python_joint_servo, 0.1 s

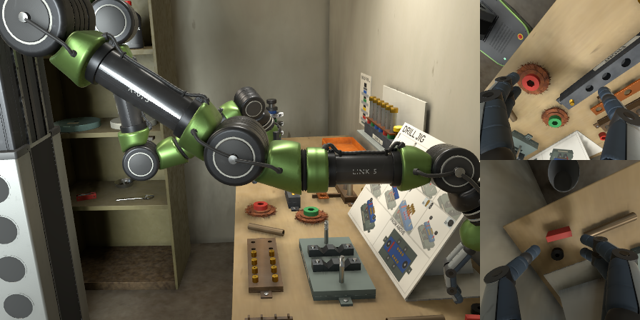R joints 9 48 43 -9 -51 -166, 789 -342 77, 0 0 -100, -94 34 0, 62, tips 0 -40 146, 12 39 147, -12 39 147. L joints 6 -1 121 -21 -86 -151, 483 299 101, 0 0 -100, 77 64 0, 121, tips 0 70 145, 12 -69 147, -12 -69 147. Torso joints 666. Base. Camera 372 -987 531, 2 96 -29, 100 -3 -4
right.servo_j([0.152, 0.831, 0.757, -0.155, -0.899, -2.896])
right.gripper.move(0.062)
right.move_thumb(0.000, -0.040, 0.146)
right.move_index(0.012, 0.039, 0.147)
right.move_middle(-0.012, 0.039, 0.147)
left.servo_j([0.097, -0.009, 2.119, -0.368, -1.509, -2.634])
left.gripper.move(0.121)
left.move_thumb(0.000, 0.070, 0.145)
left.move_index(0.012, -0.069, 0.147)
left.move_middle(-0.012, -0.069, 0.147)
torso.move(0.666)
base.move(0.000, 0.000, 0.000)

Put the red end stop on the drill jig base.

right.servo_j([0.152, 0.843, 0.700, -0.162, -0.854, -2.886])
right.move_middle(-0.012, 0.040, 0.147)
left.move_thumb(0.000, 0.069, 0.145)
